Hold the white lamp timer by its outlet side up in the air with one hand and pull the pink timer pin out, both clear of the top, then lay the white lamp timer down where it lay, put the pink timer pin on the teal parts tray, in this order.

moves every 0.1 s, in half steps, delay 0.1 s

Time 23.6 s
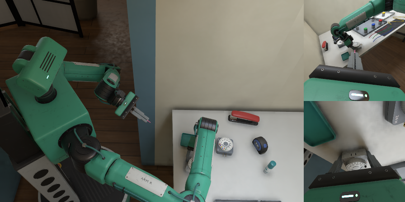C554 R548803379486593465593500465074e526736313 L492751407580541456441536428002e441786502

hold
R497498499500500500523
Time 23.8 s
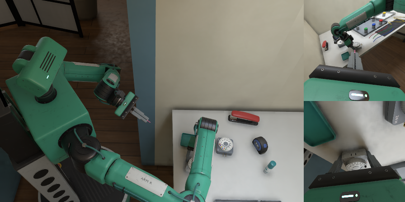C554 R548803379486593465593500465074e526736313 L492751407580541456441536427002e441786502

L498498501
hold
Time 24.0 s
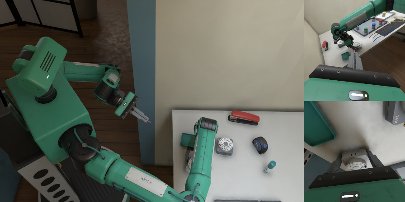C554 R548803379486593465593500465097e526736313 L492751407580541456441536427002e441786502

hold
R498494501
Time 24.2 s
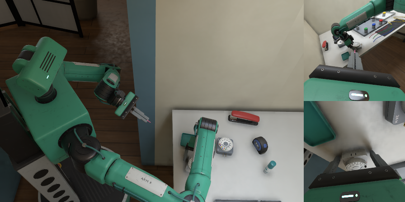C554 R548803379486593465593500465097e526736313 L492751407580541456441536428002e441786502

R498480501
R498462501e501486502
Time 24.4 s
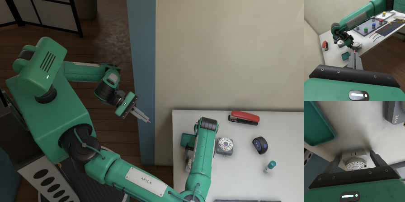C554 R548801379486592465594500465097e526736313 L492751407580541456441536428002e441786502

R497442502e499478498 Le495506499
R492430502504498502500e499476494
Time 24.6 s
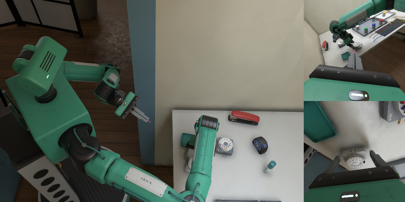C554 R548796379486593465594500465097e526733312 L492751407580541456441536428002e440787502

R482430506512494512500
R475434508520490518460 L497498499
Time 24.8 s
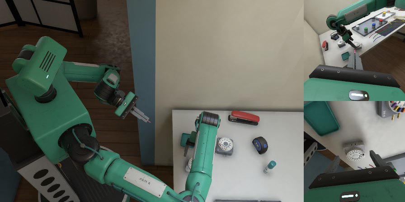C554 R546788380483593468594505467097e525731311 L492751407580541456441536428002e441787502

R469450511524488521460
R468466512525486523460
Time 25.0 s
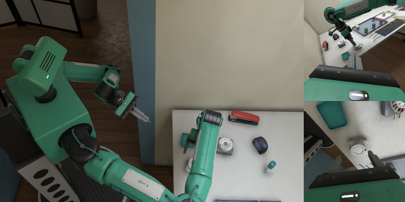C554 R543782381478594476595515472065e523730308 L492751407580541456441536428002e441787502

R466474513526486524460
R468476512526488524463
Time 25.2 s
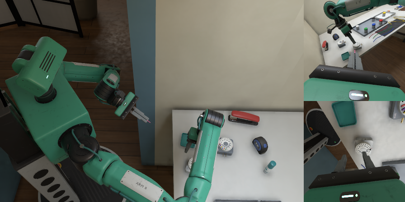C554 R540780382470594484594526480029e522731306 L492751407580541456441536428002e441787502

R468474512526488524500
R466474513526486524500
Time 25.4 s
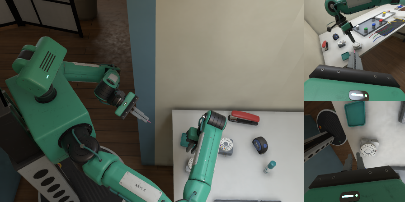C554 R536777384462592492592536487014e521731304 L492751407580541456441536428002e441787502

R465472511526486524500
R467472510526488524500
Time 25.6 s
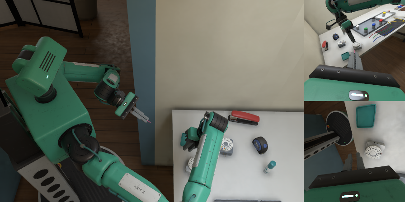C554 R533774385454589498589546497014e520731302 L492751407580541456441536428002e441787502

R467472510525488523500
R467472510525486523500
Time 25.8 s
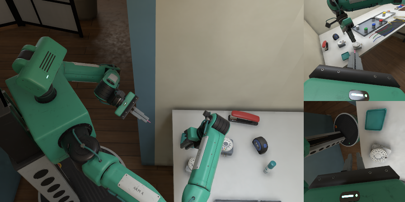C554 R529771386447585504585553505014e519732301 L492751407580541456441536428002e441787502

R467472510526486524500
R467472510526486524500
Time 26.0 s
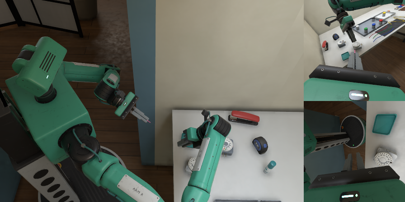C554 R526769387439579509579559516014e518733300 L492751407580541456441536428002e441787502

R466472509526486524500
R467470508526488524500e500496496
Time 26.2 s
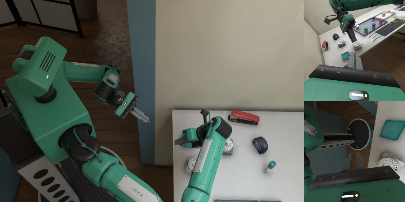C554 R522766388432572513572564526014e518733299 L492751407580541456441536428002e440787502

R467470508524488525500e499496498
R467470508525486523500e501504502
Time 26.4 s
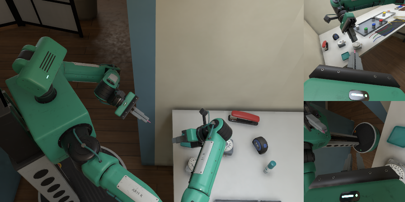C554 R519762389425564516565568535014e517732299 L492751407580541456441536428002e441787502

R467470508525486523500
R467470508526488524500
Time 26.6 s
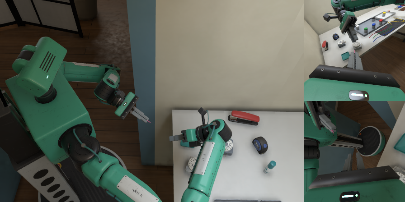C554 R516759390419555518557569546014e517733299 L492751407580541456441536428002e441787502

R464470510526488524500
R461470513524488521500
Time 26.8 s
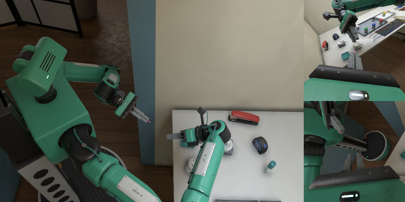C554 R512756391413546519548569555014e517734299 L492751407580541456441536428002e441787502

R453474523516490516500
R447482531511494510500
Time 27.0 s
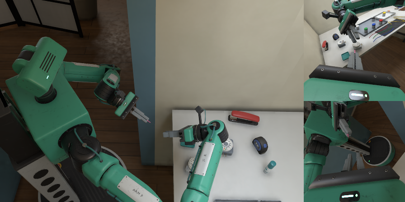C554 R508754393410539518541567561014e518735300 L492751407580541456441536428002e441787502

R454488529
R467492522501500502500
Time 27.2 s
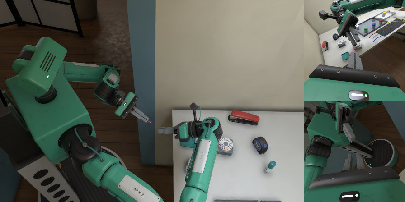C554 R503752396409537518539567563014e519735301 L492751407580541456441536428002e441787502

R482496513
R493498504
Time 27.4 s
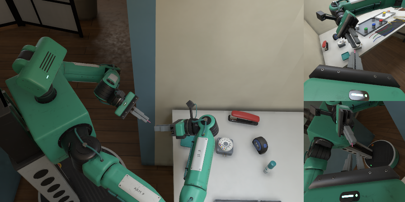C554 R501752398409536518539567563014e519735302 L492751407580541456441536428002e441787502

hold
hold
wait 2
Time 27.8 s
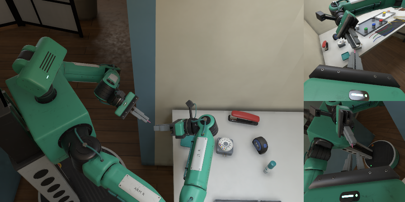C554 R501752398409536518539567563014e519735302 L492751407580541456441536428002e441787502

hold
R489496504
R483492510
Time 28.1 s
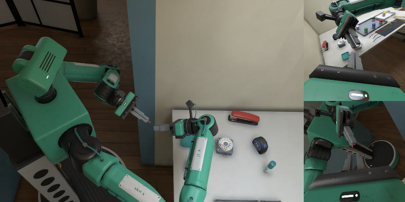C554 R500752398409536518539567563014e519735302 L492751407580541456441536428002e441787502

R479492512
R479494512
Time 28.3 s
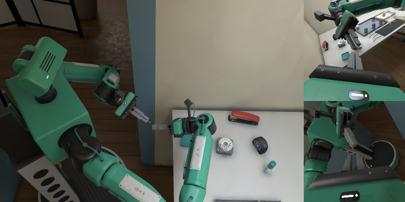C554 R498751399409536518539567563014e520735302 L492751407580541456441536428002e441787502

R481496511
R484496509
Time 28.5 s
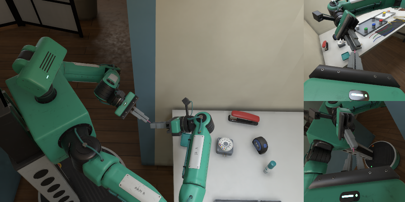C554 R496751401409536518539567563014e520735303 L492751407580541456441536428002e441787502

R489496509
R491498508
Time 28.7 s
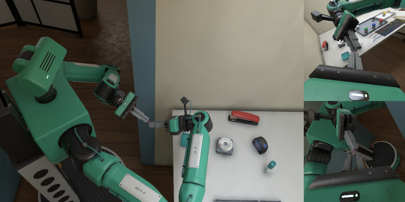C554 R495751401409536518539567563014e520736303 L492751407580541456441536428002e441787502

R493498504
hold
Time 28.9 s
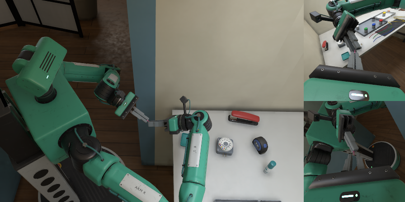C554 R495751402409536518539567563014e520736304 L492751407580541456441536427002e441787502

R497498499500500500486
hold
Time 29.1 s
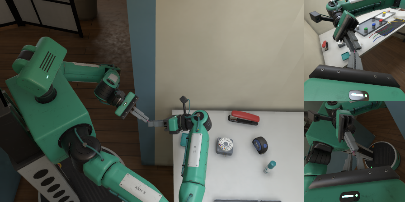C554 R495751402409536518539567563008e520736304 L492751407580541456441536428002e441787502

hold
hold
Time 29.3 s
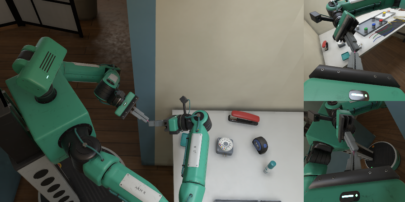C554 R495751402409536518539567563001e520736304 L492751407580541456441536428002e441787502

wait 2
L498498501500500500513
hold
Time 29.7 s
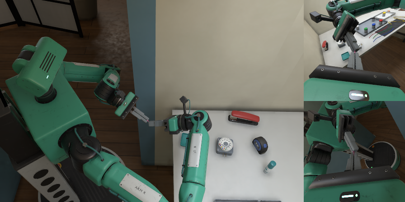C554 R495751402409536518539567563001e520736303 L492751407580541456441536428014e441787502

hold
L496498500
R506500494 L490498503
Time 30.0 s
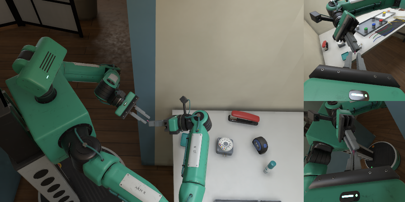C554 R495751402409536518539567563001e520736303 L492751407580542456441536428015e441787502

R522502482 L483496510
R539506475500502496500 L474494520
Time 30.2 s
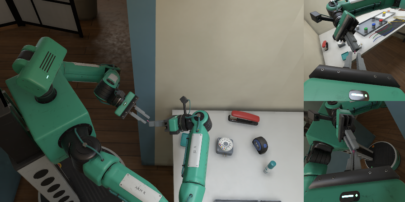C554 R496751401409536518539567563001e520736303 L491751407580542456441536428015e440787502

R552514474498504489500 L464494526
R556524485497510483500e495490491 L461494528500500500526
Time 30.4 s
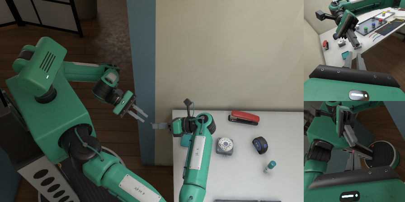C554 R501752398410538519541566563001e519736301 L488751410580541456441536427015e439788505

R553532504495516475500 L464494526
R547534517492518470500 L475496517
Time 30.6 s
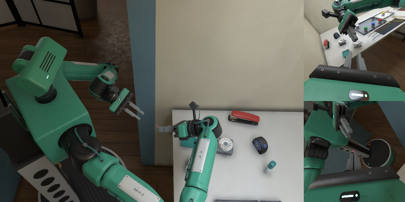C554 R508755397414545523549564560001e518734300 L484750413580541456441536428038e437788507

R543536521493518469500 L488498507
R541536522493518469500
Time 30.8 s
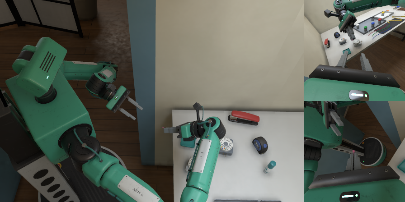C554 R513760399421555527560560554001e518734301 L482750414580541456441536428041e437788508

R540534521493518469500
R540534521493518469500
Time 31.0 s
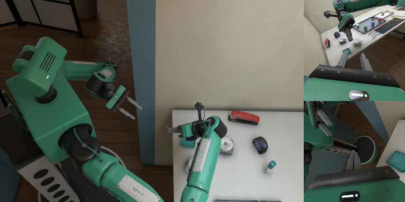C554 R518764401430564530570553548001e519734301 L482750414580542456441536428041e437788508

R540534521493518469500
R538536517493518469500
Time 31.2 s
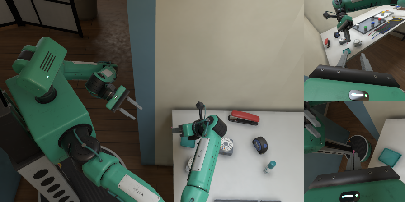C554 R523768403440573533578546542001e519734301 L482750414580542456441536428041e437788508

R537536515492518467500
R535536512492518467500
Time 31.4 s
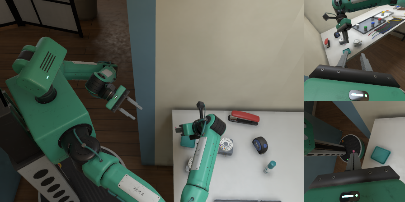C554 R527772405451580535586537535001e519734301 L482750414580542456441536428041e437788508

R532536511493518469500
R530536508493518469500
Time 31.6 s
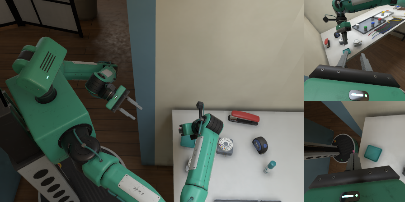C554 R532776406463586535592528528001e519734301 L482750414580542456441536428041e437788508

R525536504493518469500
R523538500495518468500
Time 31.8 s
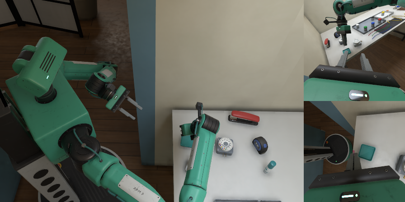C554 R535781407476591535596517521001e518734301 L482750414580542456441536428041e437788508

R520540498495518468500
R517536497494518471500
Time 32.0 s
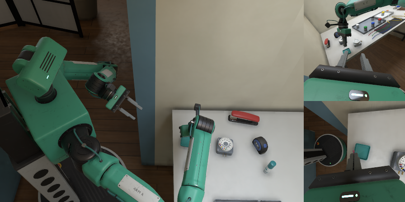C554 R538785407489593535599506514001e518734300 L482750414580542456441536428041e437788508

R514530496495516475500
R510526497495512480500e501500502
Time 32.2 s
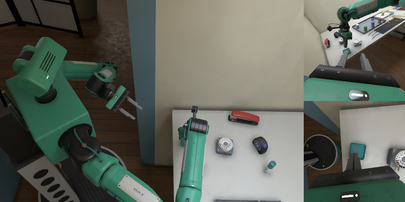C554 R540789407501594533600496507001e517735299 L482750414580542456441536428041e437788508

R508520498497508483500e501498502
R503512498497506488500
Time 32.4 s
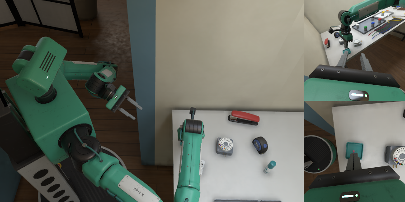C554 R541792406509595531599489503001e517735299 L482750414580542456441536428041e436788508

hold
hold
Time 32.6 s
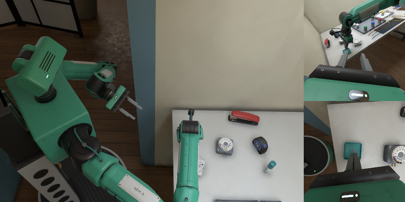C554 R542793406514594530599485501001e517735299 L482750414580542456441536428041e436788508

hold
hold
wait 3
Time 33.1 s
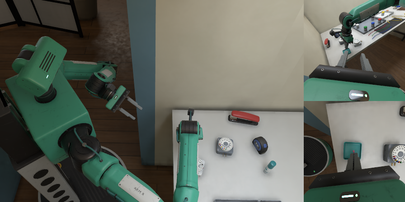C554 R542793406514594530599485501001e517735299 L482750414580542456441536428041e436788508

R498508501
R496518500
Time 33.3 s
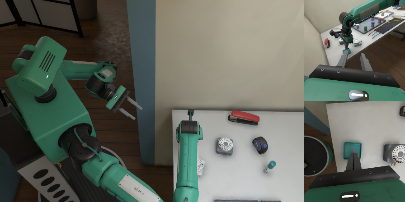C554 R542794406514594530599485501001e518735300 L482750414580542456441536428041e436788508

R496524500
R496524500
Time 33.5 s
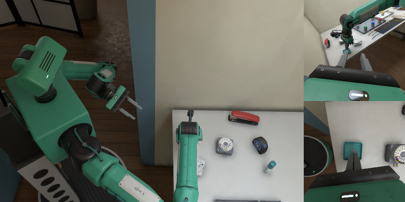C554 R542797406514594530599485501001e518736300 L482750414580542456441536428041e436788508

R497522499
R498518501
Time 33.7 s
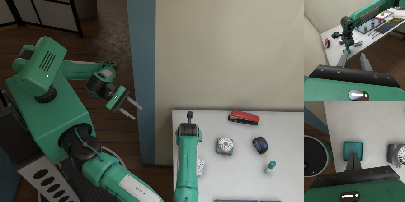C554 R542800406513594530599485501001e518736300 L482750414580542456441536428041e436788508

R497512502
R496508500
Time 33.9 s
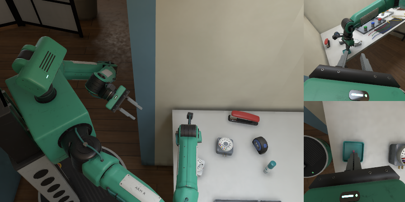C554 R542801406514594530599485501001e518737300 L482750414580542456441536428041e436788508

R497504499
hold
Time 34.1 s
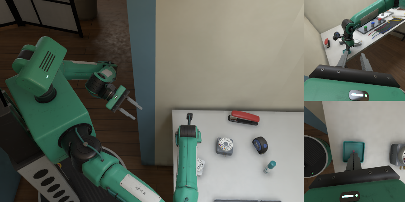C554 R541802406514594530599485501001e518737300 L482750414580542456441536428041e436788508

hold
R498498501500500500513
hold
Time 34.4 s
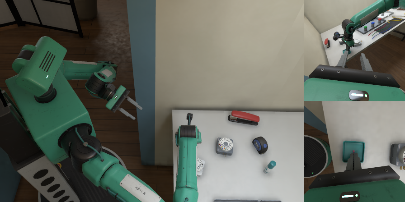C554 R542802406514594530599485501001e518737300 L482750414580542456441536428041e436788508

hold
hold
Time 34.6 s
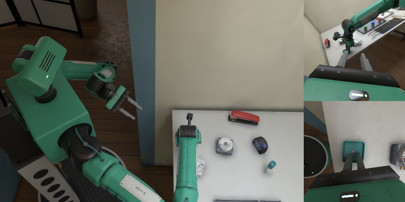C554 R542802406513594530599485501014e518737300 L482750414580542456441536428041e436788508

R496494500
R496482500
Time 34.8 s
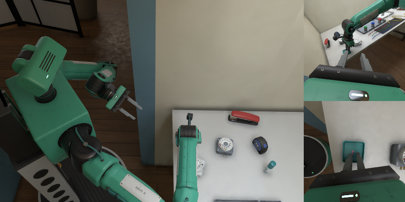C554 R542802406513594530599485501014e518737300 L482750414580542456441536428041e436788508

R497470499
R494454497
